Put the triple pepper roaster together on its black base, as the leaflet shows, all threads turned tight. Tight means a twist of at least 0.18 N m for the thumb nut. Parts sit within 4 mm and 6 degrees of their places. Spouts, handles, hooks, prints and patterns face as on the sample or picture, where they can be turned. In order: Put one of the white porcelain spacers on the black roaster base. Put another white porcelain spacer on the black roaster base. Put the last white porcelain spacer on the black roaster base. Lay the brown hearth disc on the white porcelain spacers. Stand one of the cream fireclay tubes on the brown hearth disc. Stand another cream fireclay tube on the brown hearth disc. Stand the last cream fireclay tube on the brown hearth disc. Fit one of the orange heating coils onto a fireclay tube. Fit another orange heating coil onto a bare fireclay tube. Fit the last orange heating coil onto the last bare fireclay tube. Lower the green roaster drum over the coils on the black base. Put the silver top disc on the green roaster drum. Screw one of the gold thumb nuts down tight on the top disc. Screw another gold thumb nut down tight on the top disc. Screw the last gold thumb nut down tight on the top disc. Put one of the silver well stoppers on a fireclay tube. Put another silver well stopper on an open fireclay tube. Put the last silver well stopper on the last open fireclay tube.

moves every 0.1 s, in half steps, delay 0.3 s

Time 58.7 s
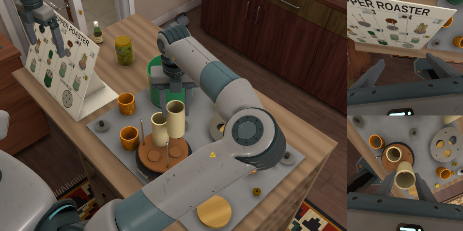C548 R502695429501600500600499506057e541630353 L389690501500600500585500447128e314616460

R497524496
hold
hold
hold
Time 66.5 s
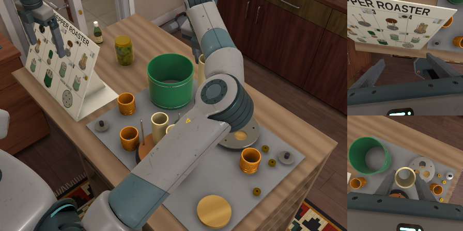C548 R527686474515596523583500444056e528628374 L389690501500600500585500447128e314616460

R399480379498504502500
R402484380498504502500
R402486382498504502500
R412492393498504502500
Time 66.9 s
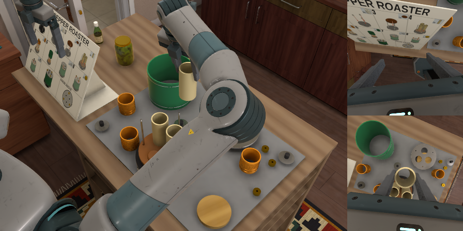C548 R510680455516596522582500443056e529618359 L389690501500600500585500447128e314616460

R425502408e489474461
R442526430e493484477
R455560448e501498494
R470596463498502500500
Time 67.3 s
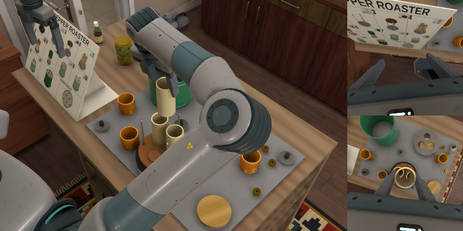C548 R494677435516596522580500441056e528612348 L389690501500600500585500447128e314616460

R483624475
R491636485
R494636491e520544551
R497616494e515540548
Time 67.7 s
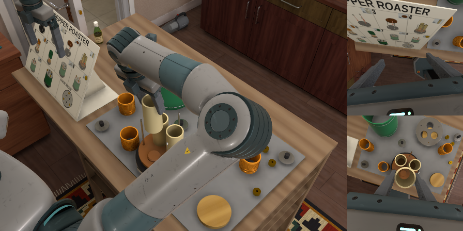C548 R485686425516596521580500440056e528610345 L389690501500600500585500447128e314616460

R497584494e511532537
R499550494e509522525
R499522496e505512513
Re503504506
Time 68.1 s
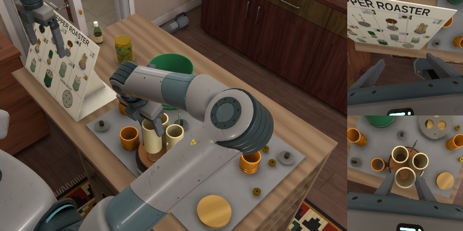C548 R484709424516596521580500439056e531617353 L389690501500600500585500447128e314616460

hold
hold
R500500498
R502506498
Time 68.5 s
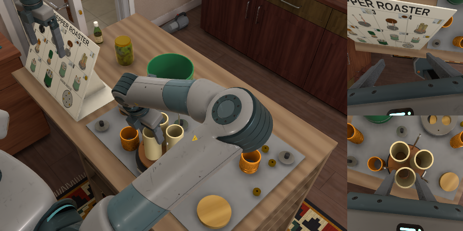C548 R484716423516597521580500439056e532620356 L389690501500600500585500447128e314616460

R502512498
R502516498
R500518498
R499518496
hold
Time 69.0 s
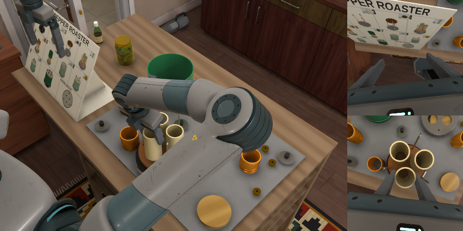C548 R484717424516597521580500440056e532620357 L389690501500600500585500447128e314616460

hold
hold
R500498498
hold
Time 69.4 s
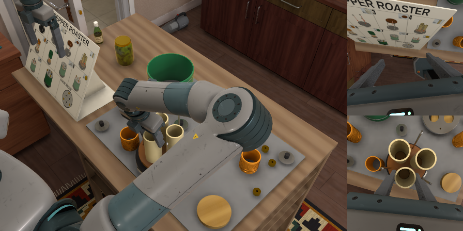C548 R484721424516597521580500440056e532622359 L389690501500600500585500447128e314616460

hold
R500498498502500500510
hold
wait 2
R502492498
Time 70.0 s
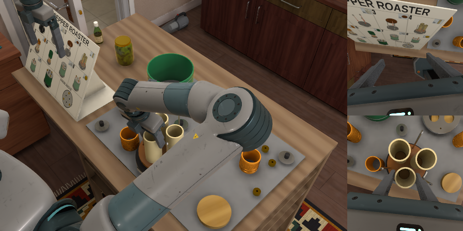C548 R484721424516596521580500439066e532622359 L389690501500600500585500447128e314616460

R502476498
R498448498498498500500
R494414501498494502500e488468468
R487398509494488503500e486468470
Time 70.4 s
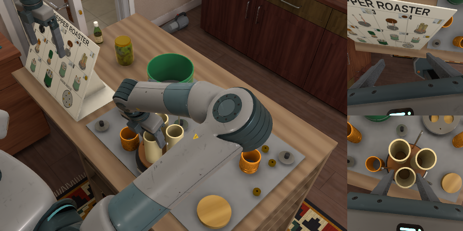C548 R484720424516596521580500439066e532622358 L389690501500600500585500447128e314616460

R477404519493480505500e488478488
R465434529485464509500e490502524
R453468542476446511500
R444498549468428512500
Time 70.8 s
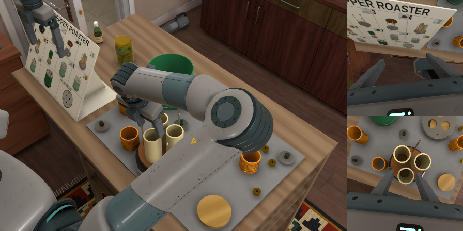C548 R483707425514597520582500443066e531617353 L389690501500600500585500447128e314616460

R437516555461416511500
R436532557458408506500
R438548557455404500500
R443574554460412495500
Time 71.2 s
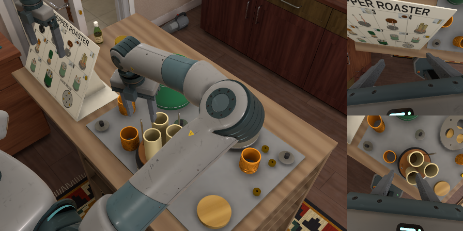C548 R475701432503600508596499473066e529619361 L389690501500600500585500447128e314616460

R450602548466426494500e420580636
R464622537478446494500e435580608
R476632523487466494500e456580580
R488616512495482497500e478570553
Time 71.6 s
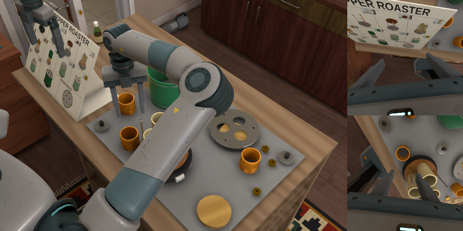C548 R465711443505599484596499527066e519631387 L389690501500600500585500447128e314616460

R494590503
R498554500
R500526498
hold
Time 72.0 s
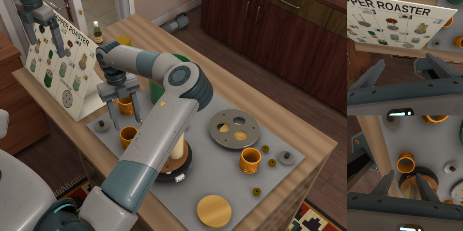C548 R460732447512596477589500546066e510644403 L389690501500600500585500447128e314616460

hold
hold
hold
R502498498500500500500
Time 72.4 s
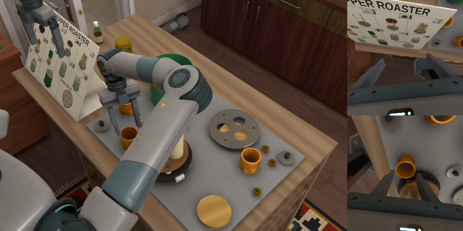C548 R460737447512597477589500546066e510648405 L389690501500600500585500447128e314616460

R502498498500500500514
hold
R499498496
hold
R499504496
R502518498
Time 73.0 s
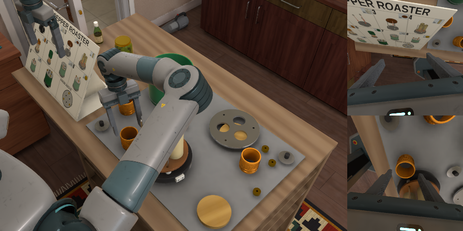C548 R460737448512597477589500546080e510648405 L389690501500600500585500447128e314616460

R503536495
R501552496
R501554496
R502544498
R500526498
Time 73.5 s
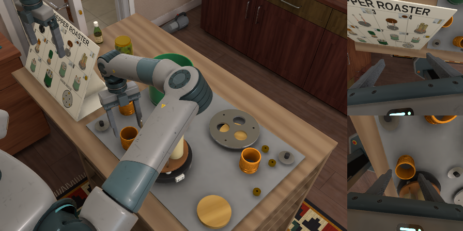C548 R460740447512597477589500546080e510650406 L389690501500600500585500447128e314616460

R500512498
hold
hold
hold
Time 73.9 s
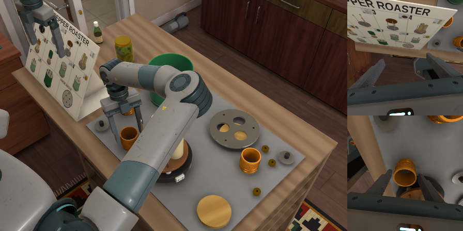C548 R460748447512597477589500546080e510654407 L389690501500600500585500447128e314616460

R502498498500500500479
hold
hold
hold
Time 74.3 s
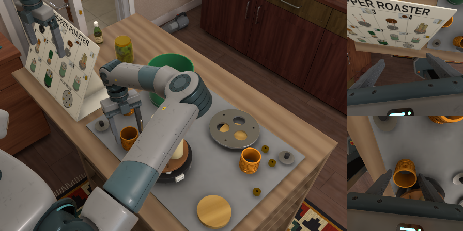C548 R460749447512597477589500546075e510655407 L389690501500600500585500447128e314616460

R499490496
R499476496
R502448498
R502414498
R500382498e493436477
R501358496e489424474
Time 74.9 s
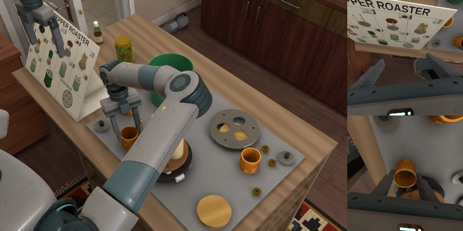C548 R460747447512597477589500546064e510654407 L389690501500600500585500447128e314616460

R503348495e488422470
R511346494e489424465
R524350489498502500500
R542356486
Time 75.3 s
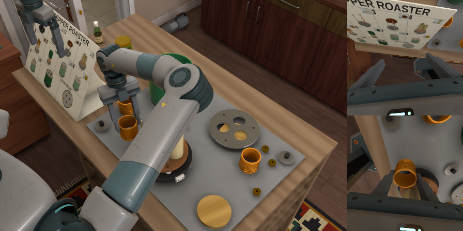C548 R461730447512597477589500546064e510644403 L389690501500600500585500447128e314616460

R563374480500506500500
R585398474500508500500
R598432471500510500500
R600464471500510500500
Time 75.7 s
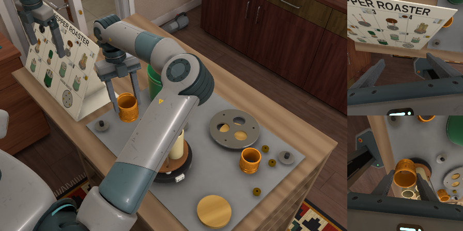C548 R464704446512597477589500546064e510631396 L389690501500600500585500447128e314616460

R586500473500508498500
R567534479e540520474
R546552485500502498500e530526488
R525554491e522526498
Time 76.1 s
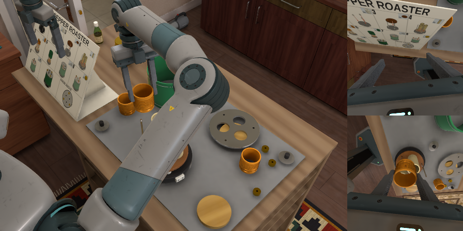C548 R477691443510597477591501542064e518627386 L389690501500600500585500447128e314616460

R511540494
R503522495
R501508496
hold
